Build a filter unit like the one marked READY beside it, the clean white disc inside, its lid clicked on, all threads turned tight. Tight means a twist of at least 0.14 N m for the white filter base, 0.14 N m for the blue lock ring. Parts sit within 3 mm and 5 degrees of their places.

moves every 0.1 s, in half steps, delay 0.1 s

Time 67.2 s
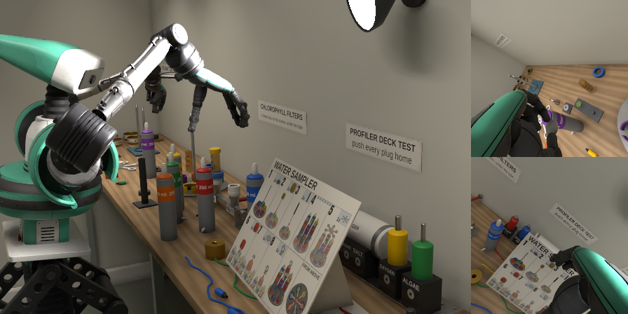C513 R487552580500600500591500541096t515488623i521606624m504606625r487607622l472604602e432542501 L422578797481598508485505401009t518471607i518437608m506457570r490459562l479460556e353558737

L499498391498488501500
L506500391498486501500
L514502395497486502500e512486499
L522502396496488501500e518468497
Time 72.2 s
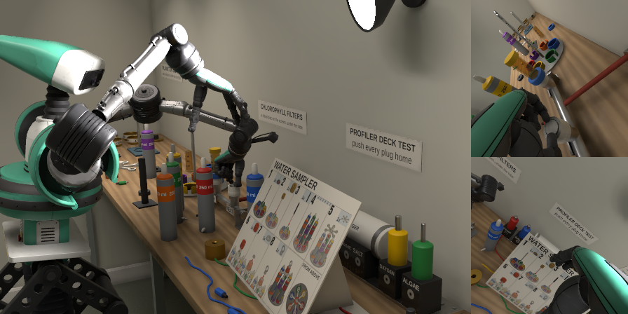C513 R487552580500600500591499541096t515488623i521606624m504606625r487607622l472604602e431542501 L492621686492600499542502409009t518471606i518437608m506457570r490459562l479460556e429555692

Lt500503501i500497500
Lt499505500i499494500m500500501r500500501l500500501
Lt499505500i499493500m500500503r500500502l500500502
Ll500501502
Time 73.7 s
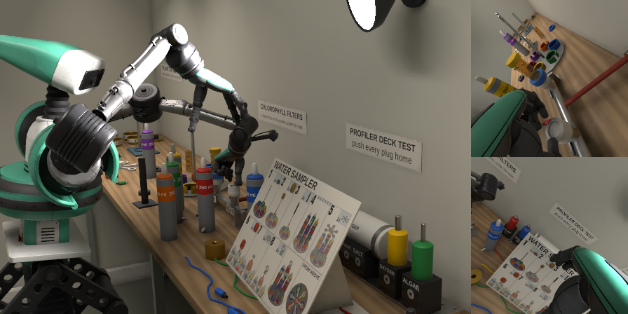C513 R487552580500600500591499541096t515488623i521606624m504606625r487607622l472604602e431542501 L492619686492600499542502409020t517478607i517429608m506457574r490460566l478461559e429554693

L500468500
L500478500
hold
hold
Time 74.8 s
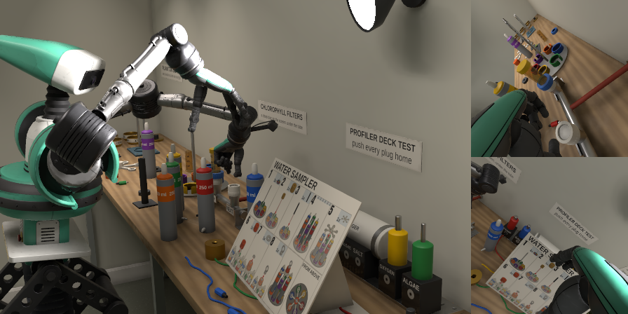C513 R487552580500600500591499541096t515488623i521606624m504606625r487607622l472604602e431542501 L492613686492600499542502409026t517481612i516423616m506457581r490460566l478461559e428551693

Lt499523504i505485503m501445528
Lt497511499i505493499m501465507
Lt498505499m501482500
hold
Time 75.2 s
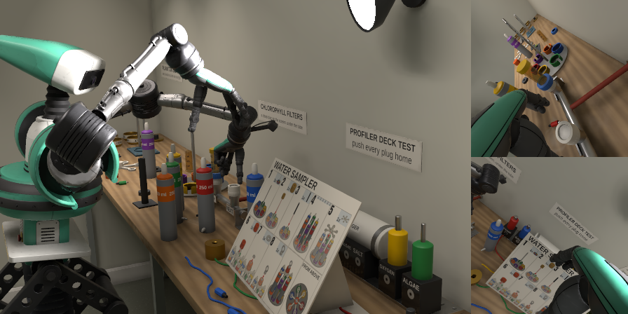C513 R487552580500600500591499541096t515488623i521606624m504606625r487607622l472604602e431542501 L492613686492600499542502409096t516510624i522396625m506401626r490460566l478461559e428551693

hold
L500484500500508500500t500498501i500503501m500503500e494482502
L500466503499518498500t500492501i500508501m500510499
L497440507500530497500t500487502i500511501m500511500
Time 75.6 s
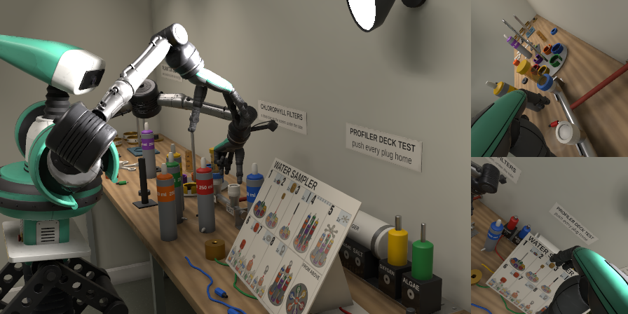C513 R487552580500600500591500541096t515488623i521606624m504606625r487607622l472604602e431542501 L492612686492600499540502408096t515512623i523395625m506394626r490460566l478461560e428550693

L496422508500544497500t500486501i500512500m500511500
L494406516500552497500i501510499m500512500
L493402525499556496500i501511500m500512500e444438542
L491404536498556497500t500497498i500512500m500512500e436444548
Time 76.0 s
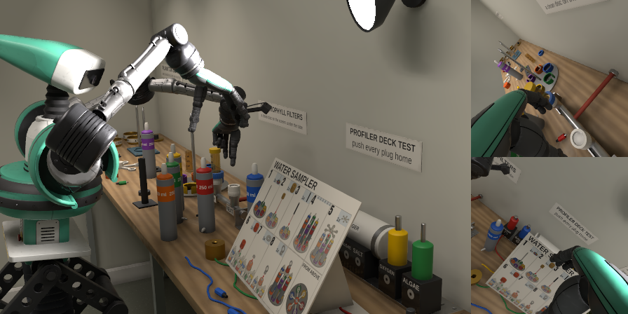C513 R487552580500600500591500541096t515488623i521606624m504606625r487607622l472604602e431542501 L492596688494600501511502401072t515496626i523410625m506409625r490460566l478461560e421539699

L490406544499556498500t500492499i500506500m500506500e432460553
L488414555499558498500t500489500i500505500m500505500e425474560
L487424565498558497500t500499500i500501500m500502500e423484561
L486430574498558497500t500499500i500504500m500504499r500499499l500500499
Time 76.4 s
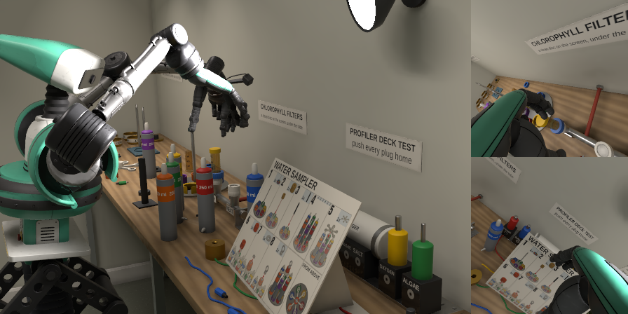C513 R487552580500600501591499541096t515488623i521606624m504606625r487607622l472604602e432542501 L490576697496600503469501405055t515489624i524420625m506420625r490460566l478461560e406530710

L483438583499556498500t500497500i500502500m500502500r499500500l501500500
L482450589499556498500
L483460593498558497500t500495500r500500501l500500501
L483472593496556498500i500502500m500502500r500500499l500500499e441530542
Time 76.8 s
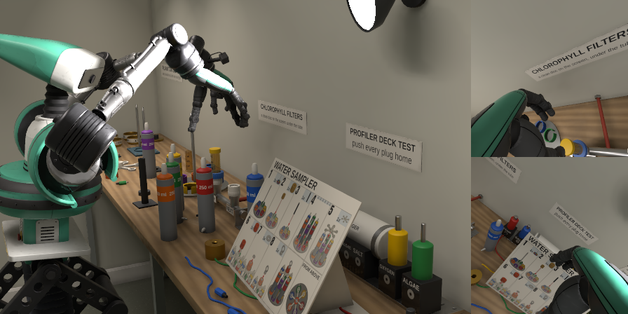C513 R487552580500600501591499541096t515488623i521606624m504606625r487607622l472604602e432542501 L487563714499600502433501426049t515486624i524423625m506423625r490460566l479461559e390532723

L482480586497550500500i500501500m500501500r501500500l500500501
L486486564499536498500l501500500
L493492542500524500500i500499500m500499500r500500501
L497498520500512500500
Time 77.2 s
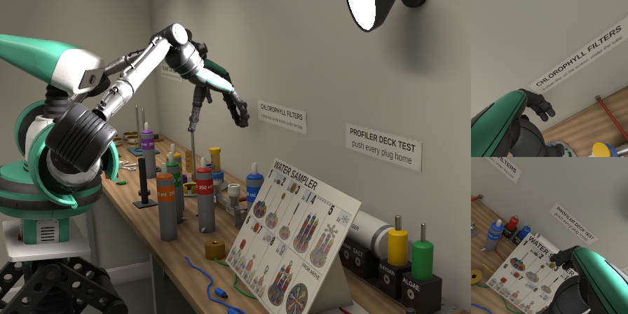C513 R487552580500600500591499541096t515488623i521606624m504606625r487607622l472604602e431542501 L483558732500600500411500454045t515484624i524424625m506424625r491460566l479461560e381538729

hold
hold
hold
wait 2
B500502500
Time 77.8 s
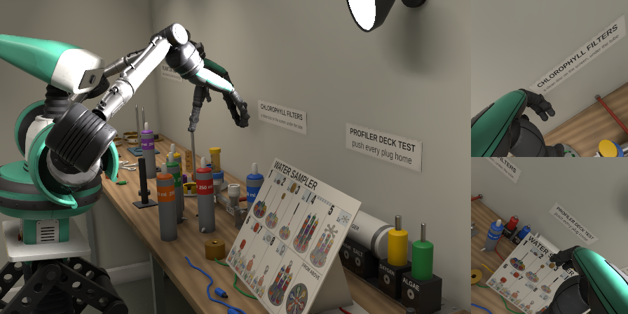C513 R487552580500600500591499541096t515488623i521606624m504606625r487607622l472604602e431542501 L483558734500600500409500458046t515483624i524423625m506423625r490460566l479461560e380539730

B500509500
B500520500
B500530500
B500539500
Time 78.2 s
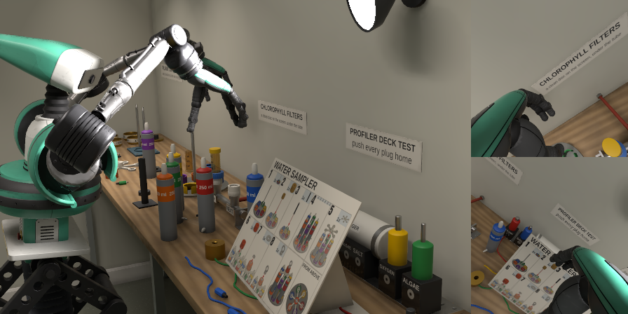C513 R485552583500600501591499541096t515488623i521606624m504606625r487607622l472604602e430542504 L481557738500600500409500458046t515483624i524423625m506423625r490460566l479461560e378539734

B500547499
B500553499
B500556499
B500557500
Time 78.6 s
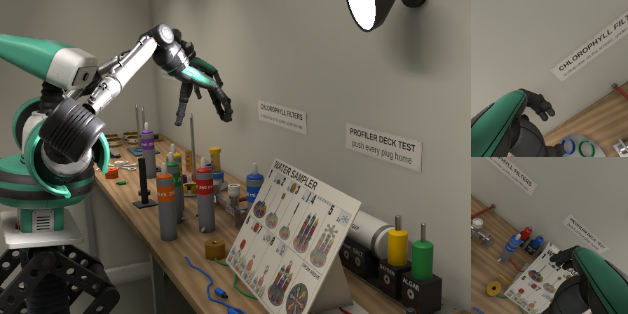C513 R476552603500600501591499541096t515488623i521606624m504606625r487607622l472604602e422542522 L472558758500600500409500459046t515483624i524423625m506423625r490460566l479461560e371539751

B500557500
B500555500
B500551500
B500545500
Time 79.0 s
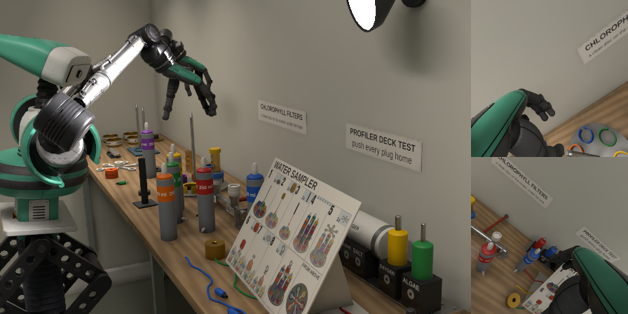C513 R466551626500600500591499541096t515488623i521606624m504606625r487607622l472604602e412542544 L462558780500600500409500459046t515483624i524423625m506423625r490460566l479461560e361539773

B500537500
B500528499
B500519499
hold
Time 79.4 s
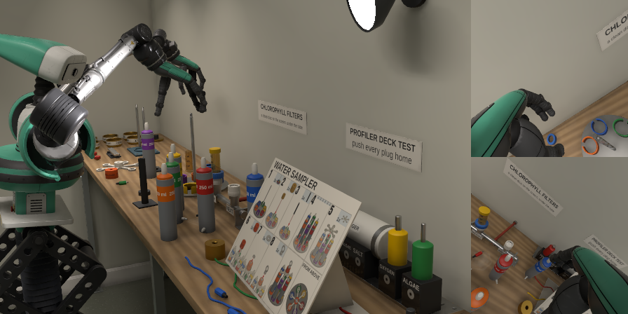C513 R459551639501600500591499541096t515488623i521606624m504606625r487607622l472604602e405542559 L456558794501600499409500459046t515483624i524423625m506423625r490460566l479461560e354539788

hold
hold
hold
hold
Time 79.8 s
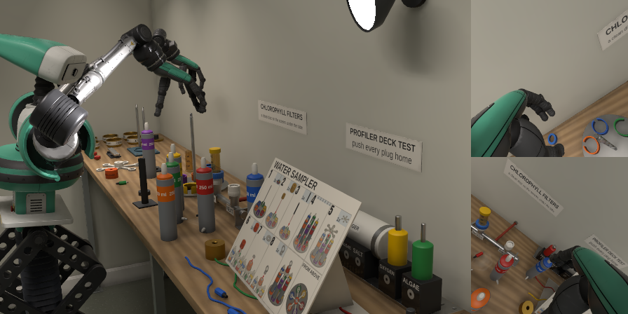C513 R460552639500600501591499541096t515488623i521606624m504606625r487607622l472604602e404542561 L456558793500600500409500459046t515483624i524423625m506423625r490460566l479461560e353539790

hold
hold
hold
hold
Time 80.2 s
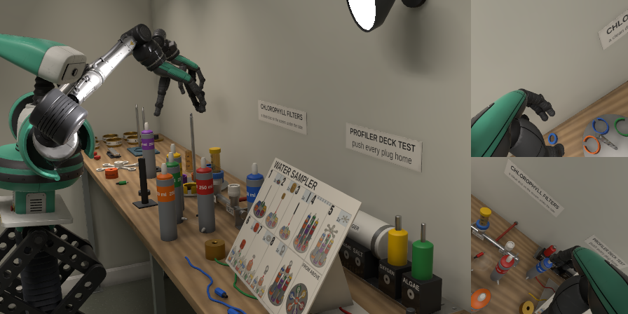C513 R459552640500600500591499541096t515488623i521606624m504606625r487607622l472604602e404542561 L456558794500600500409500459046t515483624i524423625m506423625r490460566l479461560e353539790

hold
L496502515500496500500
L491506536500490500500
L488512562500484500500
